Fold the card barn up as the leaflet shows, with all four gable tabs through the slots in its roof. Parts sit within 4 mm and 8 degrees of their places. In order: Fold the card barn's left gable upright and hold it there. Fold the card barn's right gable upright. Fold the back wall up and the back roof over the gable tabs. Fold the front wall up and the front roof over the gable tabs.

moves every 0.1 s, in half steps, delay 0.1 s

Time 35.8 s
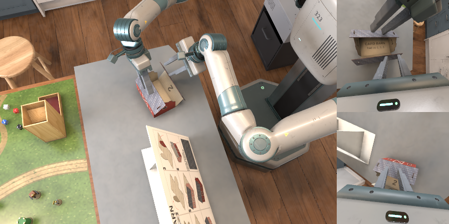C569 R478752369520592465453540579034e508714462 L496749390447583516458457580033e564706303

L446504467501494502500
L462508477
L477510485
L486510489
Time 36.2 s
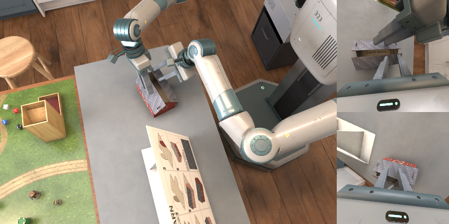C569 R478752369520592465453540579034e508714462 L487749385446583515455456578033e564705302

L489510492
L493508495
L495510494
L492514493
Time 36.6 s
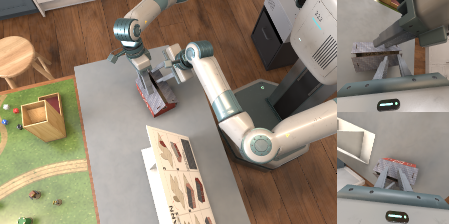C569 R478752369519592465453540579034e508714462 L485750385446583515455456578033e564706302

L492518493
L491522491
L490524494
hold
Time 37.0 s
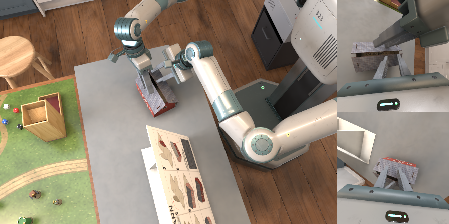C569 R478752370519592465453540579034e508714462 L485751384445582515456456578032e564706302

hold
hold
L521504510
L551490526499500498500
L586488547498502496500
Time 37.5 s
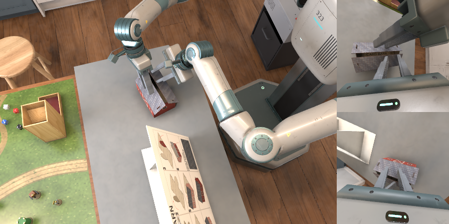C569 R478752369519592465453540579034e508714462 L485751384445582514456457578032e564706302

L605492560496502496500
L601508555e491504527
L586526547496500496500
L570540539496500497500
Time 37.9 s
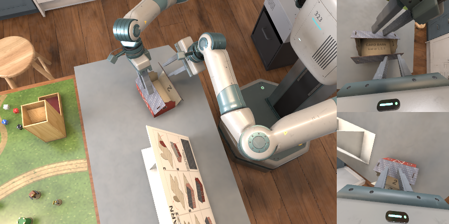C569 R478752369520591465453540579033e508714462 L498750392446583513455459579034e563707305

L561548533496500497500
L540566523496500497500
L518574509
L489548492
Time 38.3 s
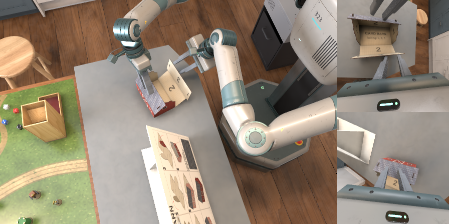C569 R478752369520591465453540579034e508714462 L507757397447584511455461580034e563710308

L467508478502500499500
L452470470504500503500
L447454468506500504500
L442458464507500505500
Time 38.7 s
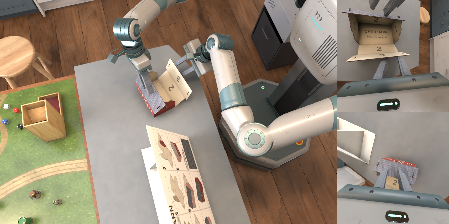C569 R478752369520591465453540579033e508714462 L504761395448585511454461580034e564713307

L439464463507500505500e506480471
L439476461506500504500e506484475
L439482463e505488479
L454490469e503490487
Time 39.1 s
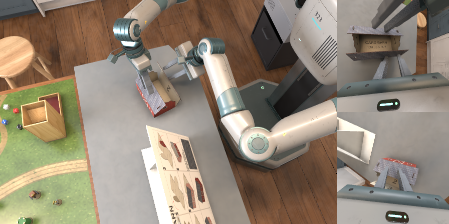C569 R478752369520591465453540579034e508714462 L495756390446583514455458579034e564710303

L468492480
L478488486501500502500
L480484487
L480478486
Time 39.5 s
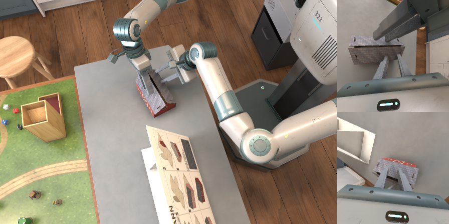C569 R478752369520592465453540579034e508714462 L489755386446583515455457578034e565708302

L480478486
L482486486
L487496491
L492506493
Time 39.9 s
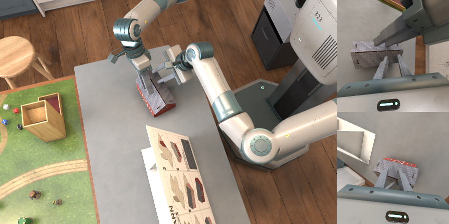C569 R478752369520591465453540579034e508714462 L485752384446583515455456578034e564706301

L493512495
L493512495
hold
hold
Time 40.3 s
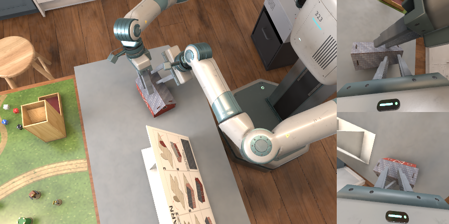C569 R478752369520592465453540579034e508714462 L485752384446583515455456578033e564707301

hold
R504492503 L502492495
R501476506 L508474494
R499448512 L520446490
R499422516 L533418490
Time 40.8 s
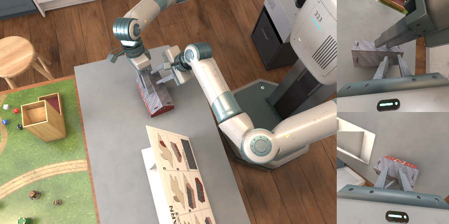C569 R478751370520592465453540579034e508714462 L484751383446583515455457578034e564706301

R498404519 L549402491
R499400521500500500540 L556398490500500500540
R496398520500500500540 L560402491500500500540
R497402521500500500528e488434504 L560408491500500500540e506442477
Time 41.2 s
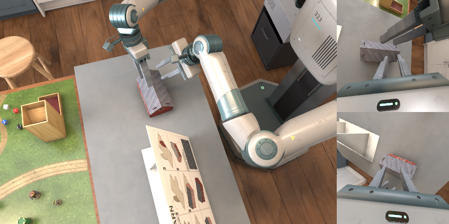C569 R477737373520592465454540579067e507708463 L491737382445582515456456578048e565699298

R498414519e492436506 L556420490500500500517e505448478
R502432517 L548436490
R503456510 L535458494
R503476505
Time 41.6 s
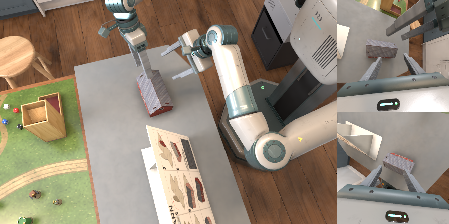C569 R476725376520591465454540579080e506698464 L499725381445582515456456578080e565691294

hold
hold
hold
hold
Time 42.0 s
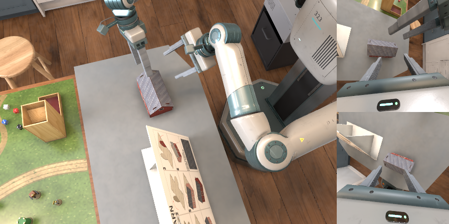C569 R476723376520591465454541579080e505696465 L500724381445582515456456578080e566690293

hold
hold
hold
hold
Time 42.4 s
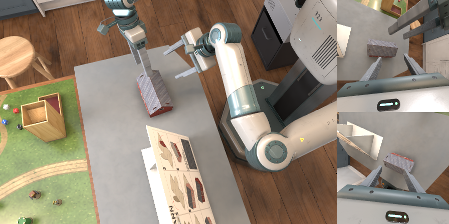C569 R476723376520591465454540579080e505696465 L500724381445582515456456578080e566689293

R504498498
hold
hold
hold
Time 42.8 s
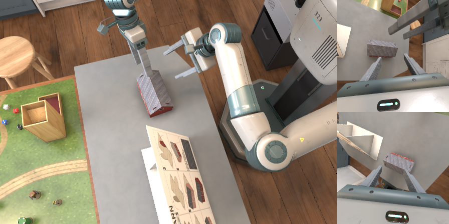C569 R476723376520591465454540579080e505696465 L500724381445582515456456578080e566690293

done
